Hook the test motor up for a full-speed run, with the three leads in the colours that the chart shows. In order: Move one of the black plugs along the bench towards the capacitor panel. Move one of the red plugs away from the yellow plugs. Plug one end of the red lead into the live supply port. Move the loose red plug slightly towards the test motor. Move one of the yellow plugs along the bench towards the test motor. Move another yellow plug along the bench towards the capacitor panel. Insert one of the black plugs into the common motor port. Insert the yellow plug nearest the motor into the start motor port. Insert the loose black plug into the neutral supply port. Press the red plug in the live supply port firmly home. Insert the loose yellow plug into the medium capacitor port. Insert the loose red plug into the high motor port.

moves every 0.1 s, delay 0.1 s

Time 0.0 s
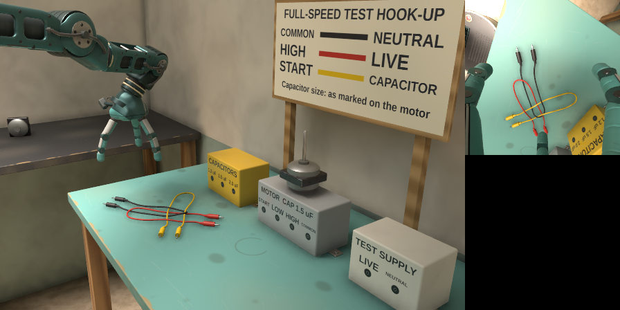C519 R433587522500600500585500552148t500416653i573542653m427542653e417510476

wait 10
B505500500
B518500500
B535500500
B546500500
B547500500
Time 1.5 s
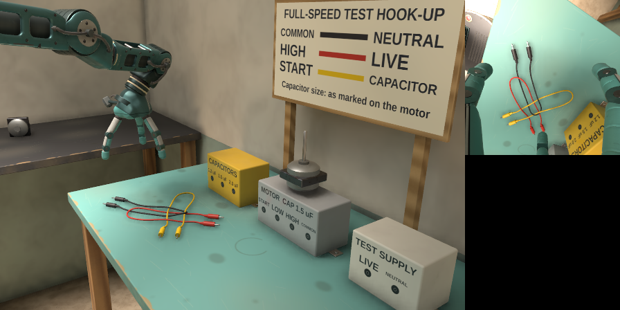C519 R437586524501600501585499552148t500416653i573542653m427542653e422510480

B538500500
B522500500
B507500495
B499500481
R495496496 B498500462
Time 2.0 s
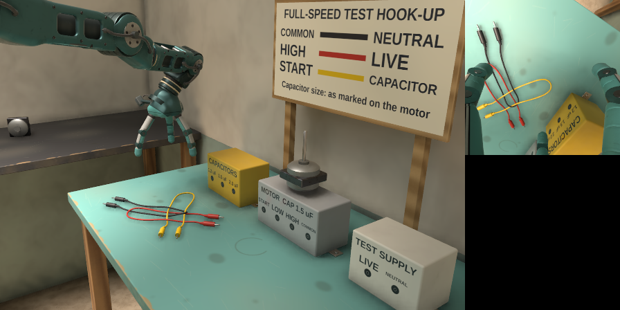C519 R454588534499600500586501552148t500416653i573542653m427542653e436510488

B499500446
R507503501 B500500437
B500500434
R501500499 B500500437
B500500448
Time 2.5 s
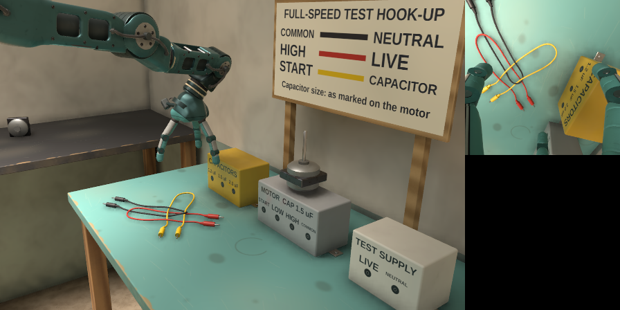C519 R476588517500600500594500535148t500416653i573542653m427542653e450511475

B500500465
R498500501 B500500484
R499501503
B500500500
B500500497
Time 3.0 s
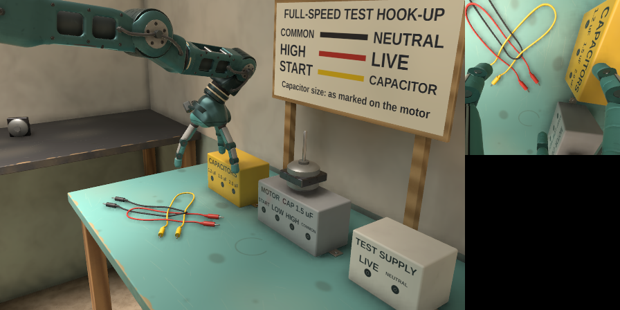C519 R487587505500600500597500524148t500416653i573542653m427542653e458509466

B500500494
B500500492
B500500491
B500500489
B500500487
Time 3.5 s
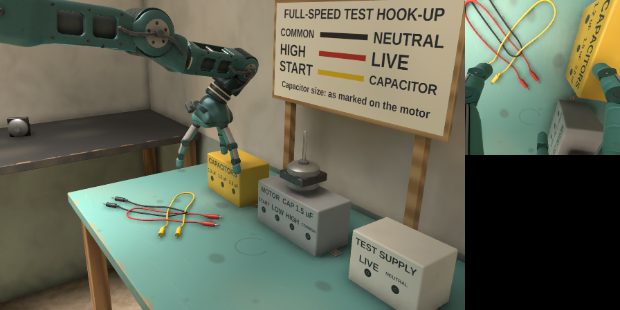C519 R489587503500600500597500523148t500416653i573542653m427542653e459509465

B500500486
R500500500 B500500485
B500500484
B500500483
B500500483
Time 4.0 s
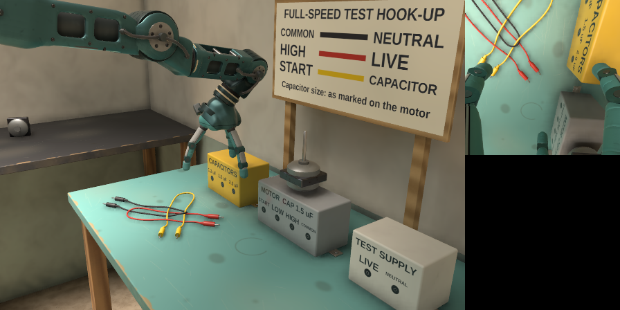C519 R493588497500600500598500518148t500416653i573542653m427542653e462510460

B500500483
B500500482
B500500481
B500500481
B500500482
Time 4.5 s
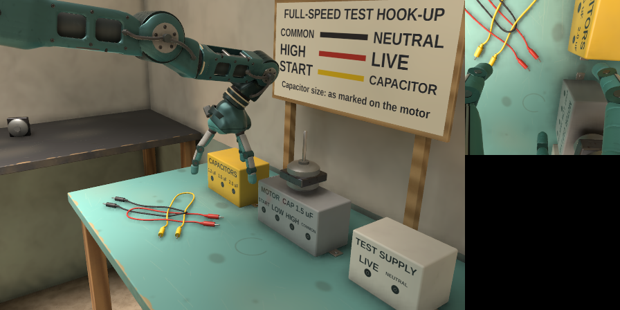C519 R499587489500600500599500511148t500416653i573542653m427542653e465510455

B500500482
B500500483
B500500483
B500500484
B500500485
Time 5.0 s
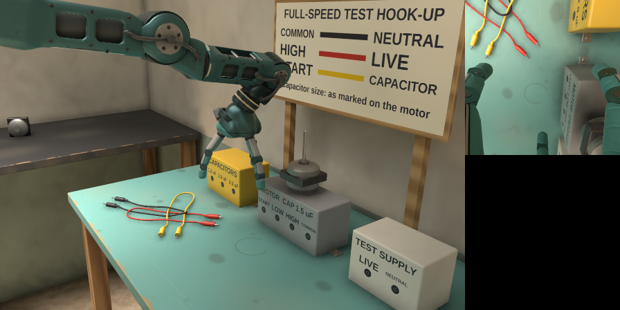C519 R504587481500600500600500505148t500416653i573542653m427542653e468510449

B500500486
B500500487
B500500489
B500500491
B500500492
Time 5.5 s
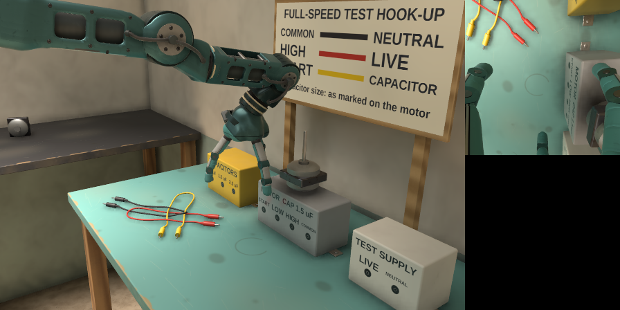C519 R508587475500600500600500500148t500416653i573542653m427542653e470510445

B500500493
B500500495
hold
hold
B500500499
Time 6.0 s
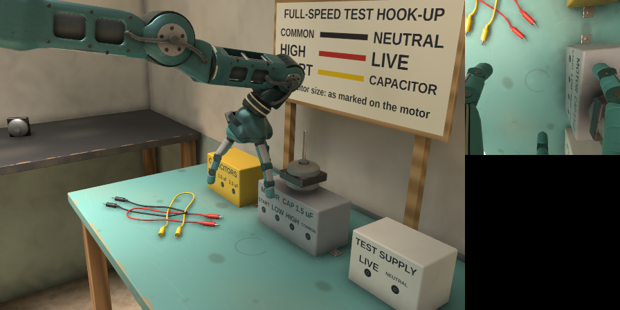C519 R510587472500600500600500498148t500416653i573542653m427542653e471510443

B500500498
B500500496
B500500494
B500500492
B500500492
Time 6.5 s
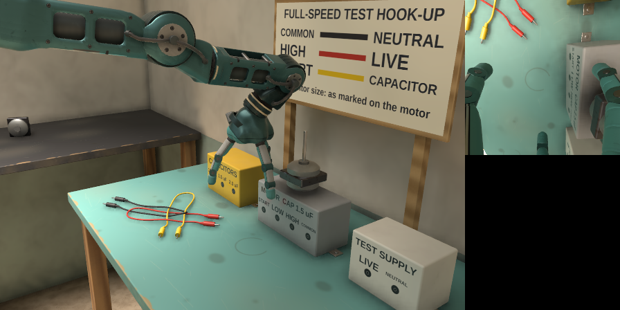C519 R510587471500600500600500497148t500416653i573542653m427542653e471510442

B500500492
B500500492
B500500491
B500500492
B500500493
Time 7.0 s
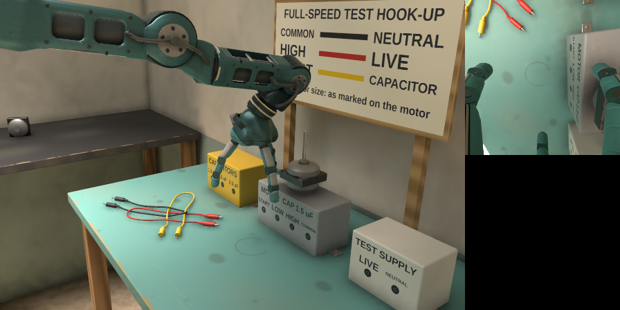C519 R512587467500600500600500494148t500416653i573542653m427542653e472510439

B500500495
B500500496
hold
hold
hold
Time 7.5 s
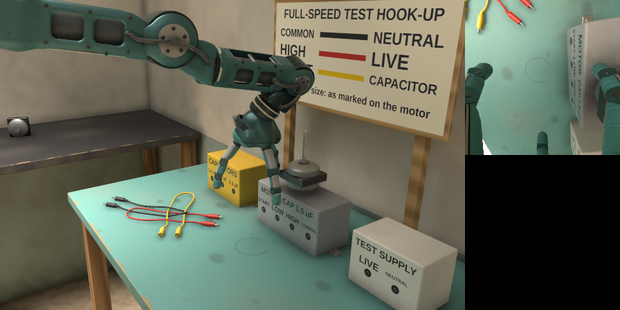C519 R513587464500600500600500492148t500416653i573542653m427542653e473510437

hold
hold
hold
R500500500
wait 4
Ri501501500
hold
hold
hold
Ri500500499
hold
hold
R496497516500498498500t500506500i495497500m505497500
R492493534500496497500t500511500i490494500m509495500
R485489550499497495500t500512500i489494500m510494500e487493531
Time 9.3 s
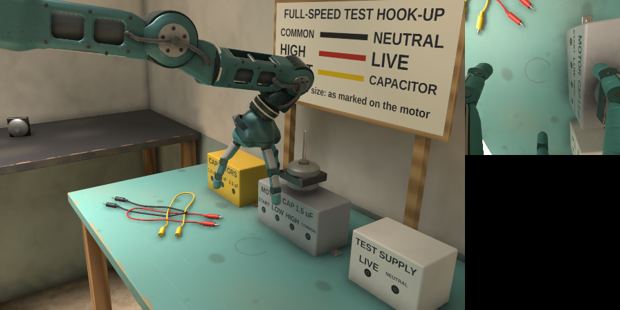C519 R513587466501600500600499493148t500417653i572542652m428541653e473509438

R480489556497500495500t500509500i490494500m509495500e481499532
R477487554497503495500t500506500i490494500m509495500e480510532
R476490546497505496500t500505500i489494500m509495500e478519525
R474490542497507496500t500505500i489494500m509495500
R466491544496510497500t500506500i489494500m509495500
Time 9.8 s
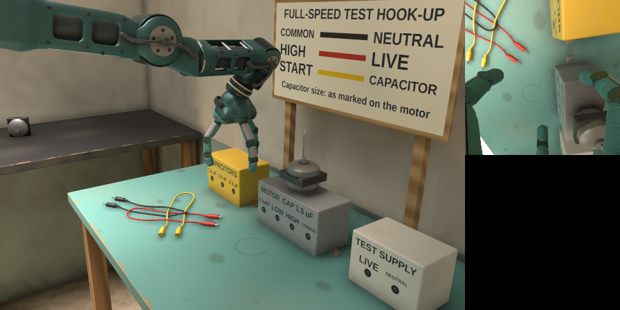C519 R503581492510599496599490492115t500432653i555532652m443533653e463512453

R458489547496513497500t500508500i489494500m510494500
R451489546496515497500t500508500i489494500m510494500
R447492542496516498500t500509500i490494495m510494500
R444493536496517500500t500509500i490494490m510494495
R442494531497518502500t500509500i489494486m510494490
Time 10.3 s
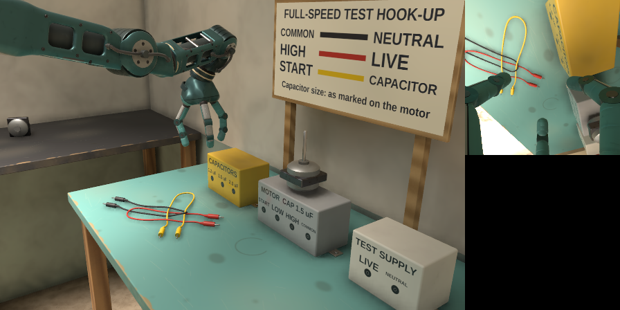C519 R480576515513598485594483471084t500443653i539522651m457525653e448519466

R440496527497519503500t500509499i490494488m510494486
R438499524497519503500t500512493i490494493m510494488
R436502520497519504500t500512490m510494493
R436504517498520505500t500511487m508495497
R436507513499520506500t500512490i498499500m503498499
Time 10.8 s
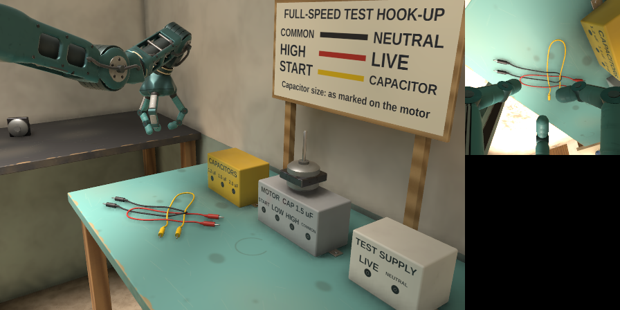C519 R448575528503597477580484443048t500460647i523514637m474515637e432528473

R437512509500520506500t500510493m502499499
R438521505502521505500t500508497m501499500
R444531500505519501500t500500501i498499499m502499499
R456545491508513494500t500501501i489493494m512493494
R464550483510506488500t500502500i499500500m501500500
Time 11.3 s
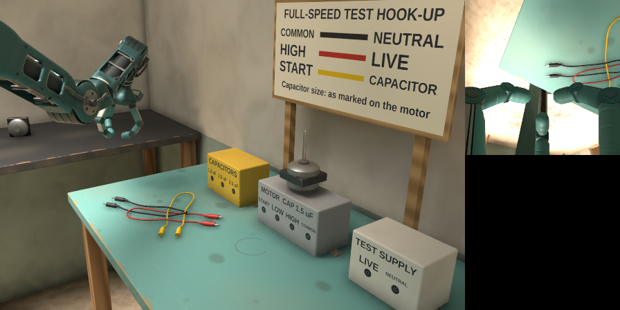C519 R416584532488597481556491418034t500474637i521512636m479512636e415546468

R460541475508498486500
R451526472505492487500t500502499
R442512473501492492500
R438504476499495498500
R438500478499498502500
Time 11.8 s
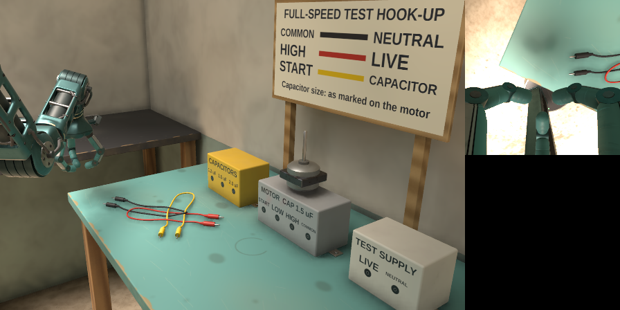C519 R393601520507599493557490418031t500476637i520512636m480512636e397566449

R440501478499501504500
R446503479501503505500
R455506483503504505500
R469510489505504503500
R481511494506504502500
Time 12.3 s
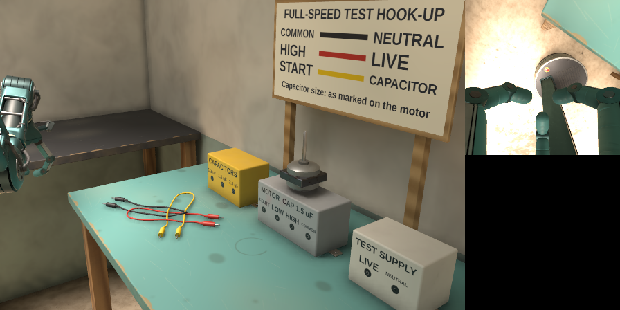C519 R364603509502600494556494417031t500476637i520512636m480512636e387571440

R492508498
R498503500502501501500
hold
hold
B500500499
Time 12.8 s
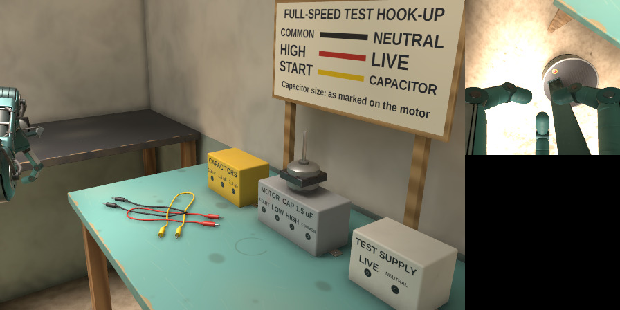C519 R359606508500600500552500415031t500476637i520512636m480512636e386573435

B500500493
B500500483
B500500471
B500500461
B500500452
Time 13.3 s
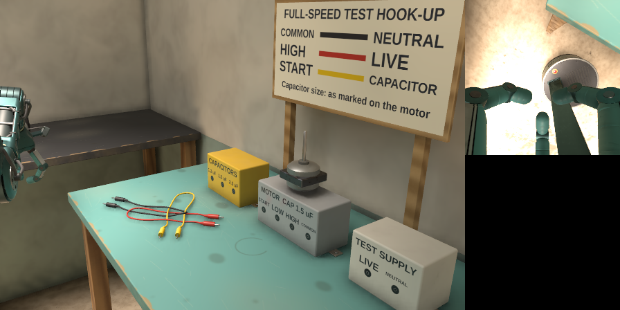C519 R363606509500600500549500413031t500476637i520512636m480512636e388573434

B500500443
R501500500 B500500435
B500500428
B500500423
B500500419
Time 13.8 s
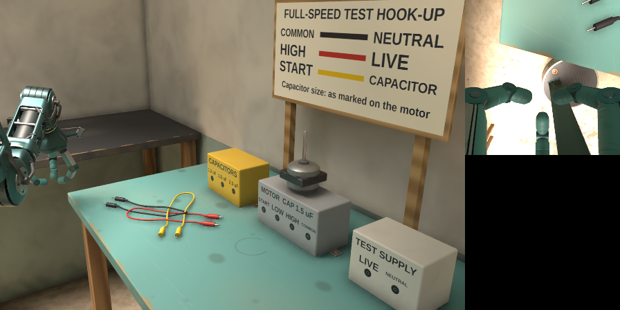C519 R386606509500600500529500404031t500476637i520512636m480512636e394573431

B500500417
B500500415
B500500417
B500500418
B500500422
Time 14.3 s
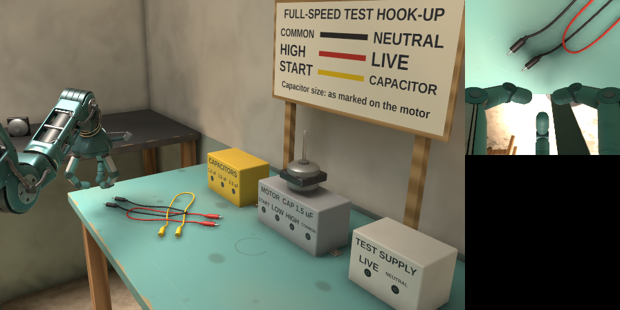C519 R416606502500600500500500400031t500476637i520512636m480512636e401573425

B500500427
B500500434
B500500440
B500500449
B500500459
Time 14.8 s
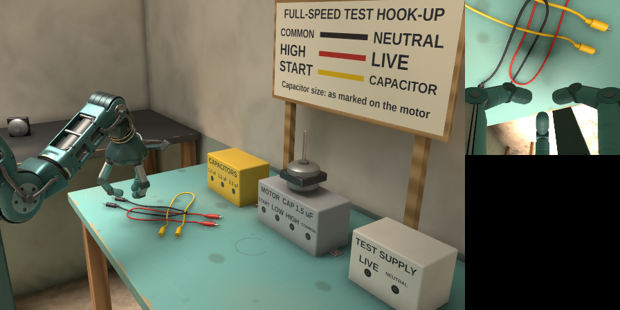C519 R439606488500600500475500403031t500476637i520512636m480512636e405573418

B500500469
B500500479
R499500501 B500500490
B494500498
B482500501
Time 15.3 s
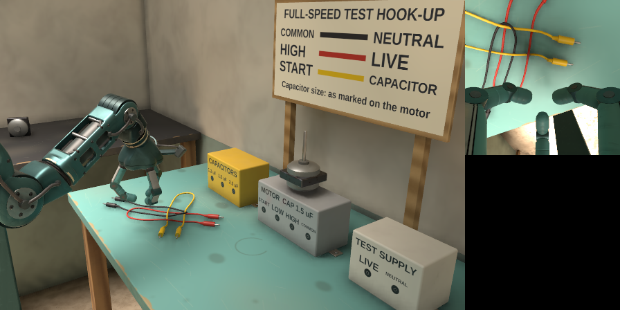C519 R448606481500600500465500406031t500476637i520512636m480512636e406573415

B466500501
B453500500
B444500500
B440500500
B439500500
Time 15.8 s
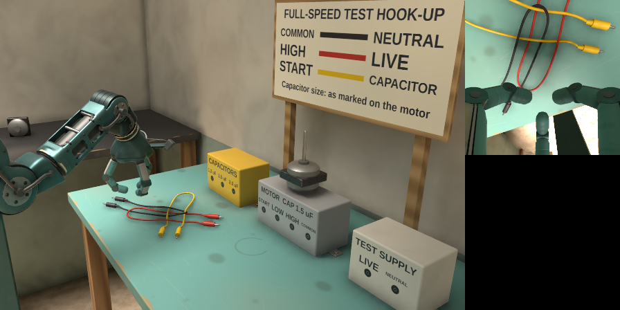C519 R438606497500600500465500406031t500476637i520512636m480512636e396573430

B443500500
B452500500
B465500500
R501499498 B479500500
hold
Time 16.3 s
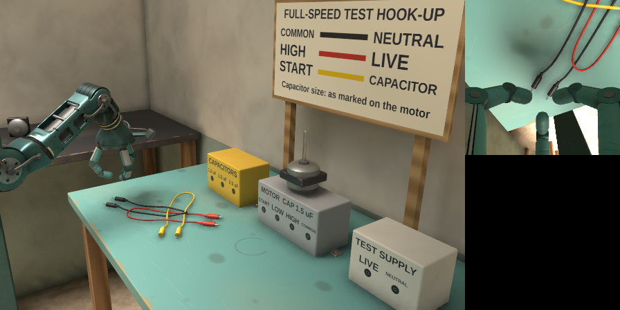C519 R422606520500600500465500406031t500476637i520512636m480512636e382573453

hold
hold
hold
hold
hold
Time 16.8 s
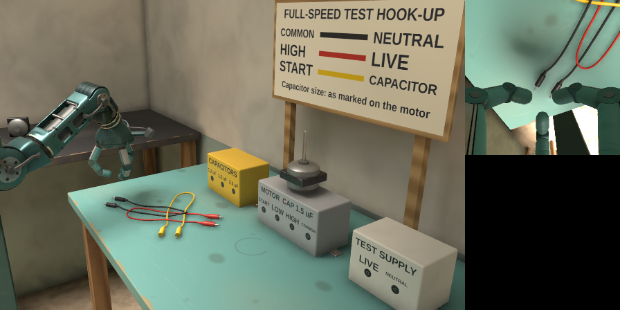C519 R422606520500600500465500406031t500476637i520512636m480512636e381573454

hold
hold
R501503499
R500507500500499500500
R499510500
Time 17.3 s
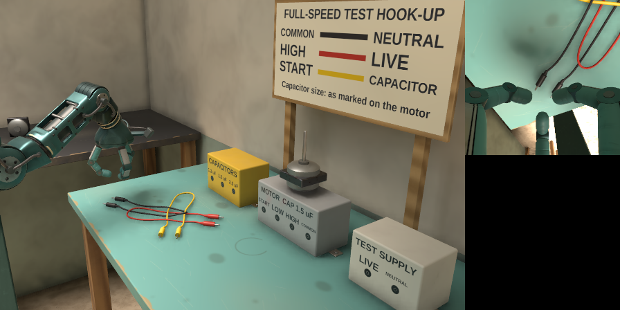C519 R422606521500600500465500406031t500476637i520512636m480512636e381573454

R499512500
R499514500
R499514499
R499511499
R500508500
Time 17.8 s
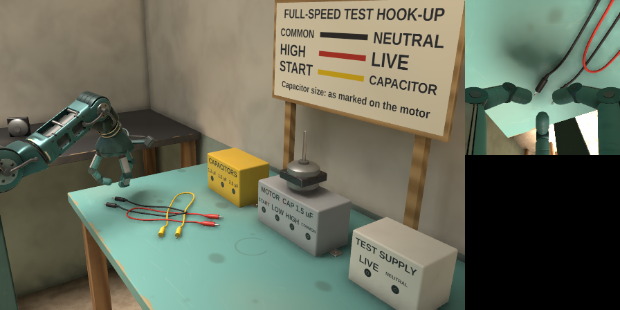C519 R422612521500600500466500406031t500476637i520512636m480512636e379574452

R500509500
R500510500
R500507500
hold
hold
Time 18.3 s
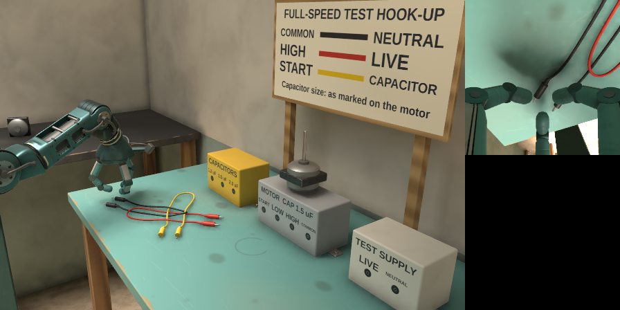C519 R422617521500600500466500406031t500476637i520512636m480512636e379574451

hold
R499508499500501499500
R499515499
R499517499
R500513500
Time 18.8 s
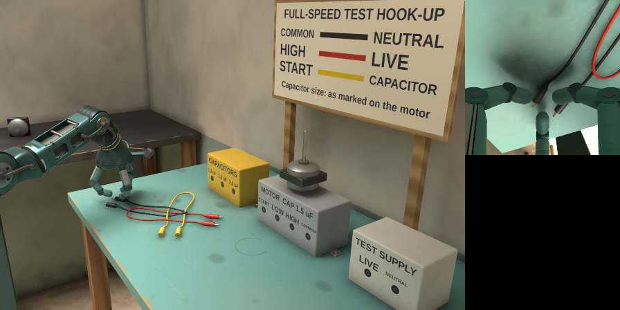C519 R421621520500600500465500406031t500476637i520512636m480512636e378575451

R500510500
R500507500
R500504500
hold
hold
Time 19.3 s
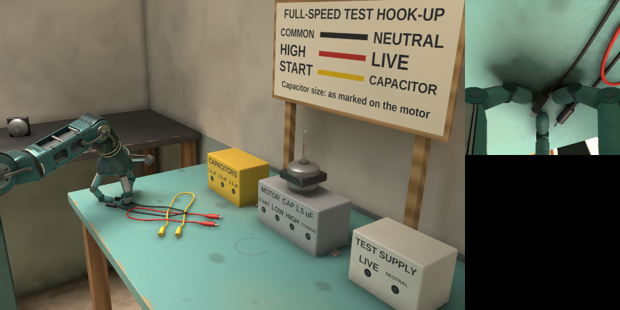C519 R421625521501600500465500406031t500476636i520512636m480512636e378575450

Rt500504500i498499500m502499500
Rt500506500i496498500m504498500
hold
Rt500504500i496498500m504498500
Rt500503500i496498500m504498500
Rt500503500i496498500m504498500
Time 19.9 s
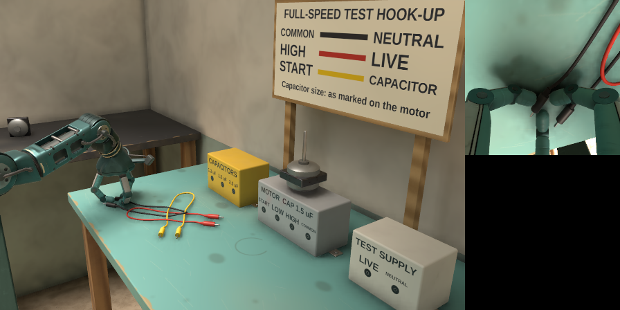C519 R421625520501600500465500406021t500482636i516509636m484509636e377575450

Rt500501500i496498500m504498500
R500500500t500500499i499499499m501499499
Rt500502498i497498497m503498497
Rt500504497i496497496m505497496
Rm504497497
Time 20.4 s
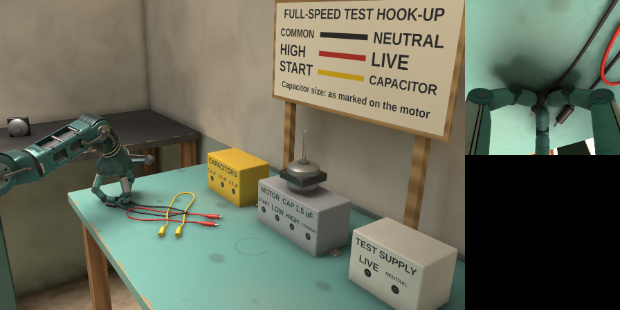C519 R421625520500600500465500406016t500483636i513508635m486508635e377575450

R500497500t500505498i497498499m504497498
R500494500i496498498m504498498
R500492500
R500491500
hold
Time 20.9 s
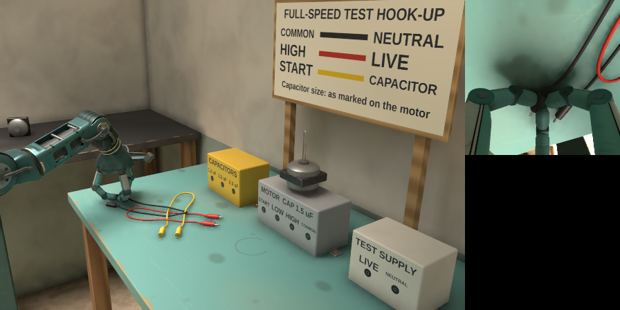C519 R421623520501600500465500406013t500483636i512507635m488507635e378575450

R500497500
hold
hold
hold
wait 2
R504490503
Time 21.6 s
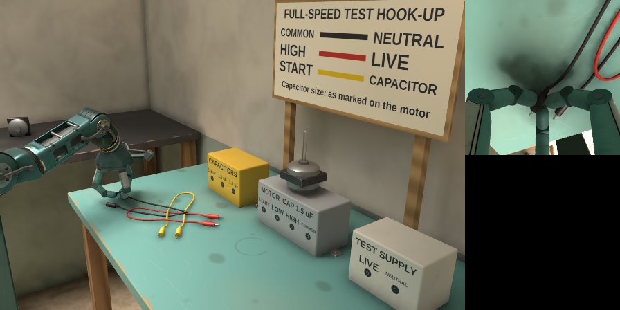C519 R421621520500600500465500406013t500483637i512507635m488507635e378575450

R508481506499499501500
R514477510
R517481513500498500500
R521488518500498500500
R524496522
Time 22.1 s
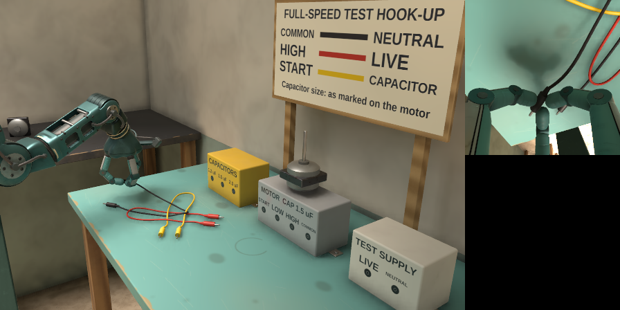C519 R427613525500600500467500406013t500483637i512507635m488507635e383572456

R527501525500499500500
R528504526
R526507523501499499500
R522511518
R518517512501500498500
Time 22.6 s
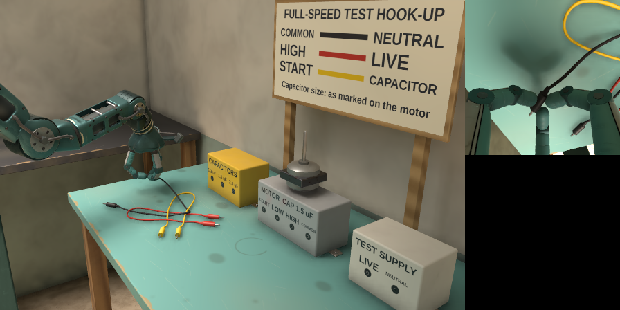C519 R440615538500600499469499405013t500483637i512507635m488507635e394562468

R515520509
R510520506502500498500
R507517504
R503511502
hold
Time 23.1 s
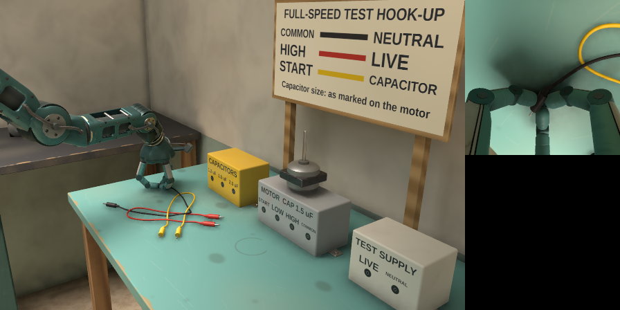C519 R447624541502600501469501405013t500483637i512507635m488507635e399556473

Rt500502498i500500499m500500499
Rt500497499i505503501m495503501
Rt500493500i509505502m491505502
Rt500493500i509505502m491505502
hold
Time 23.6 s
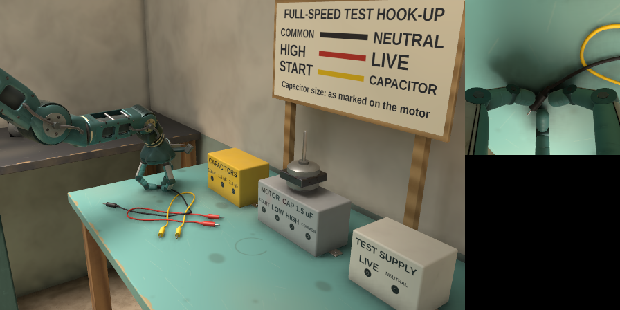C519 R447624542502600501469502405024t500478636i517510636m483510636e399555473

Rt500499500
hold
hold
hold
R500498500
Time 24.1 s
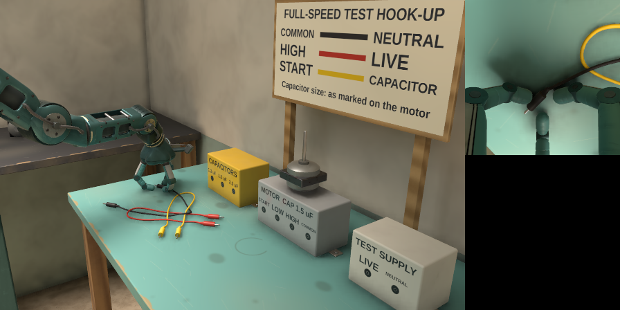C519 R447624542502600501469502405032t500476636i521512637m479512637e399555473

R500492500
R500485500
R500478500
R500475499
R500482499
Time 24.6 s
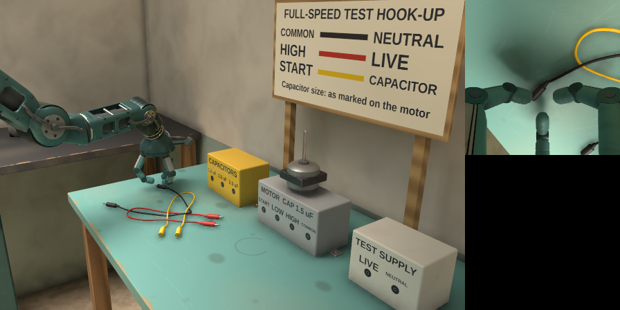C519 R447617542502600502469502405032t500476636i521512637m479512637e399556473

hold
hold
hold
R500494499497494496500
R501490496494487491500
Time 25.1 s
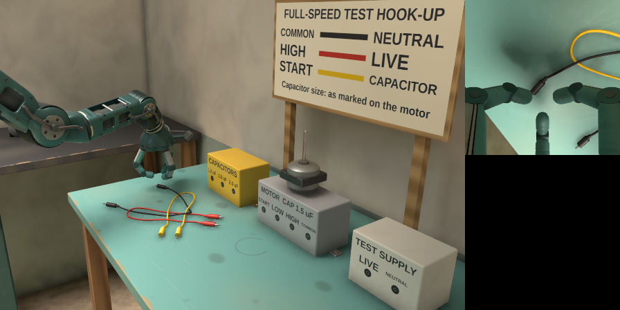C519 R447614541503600501469502405032t500476636i521512637m479512637e398556473

R503490493491481487500
R505493490489477484500
R507495489488474482500
R508497489487472482500
R510497489487472483500
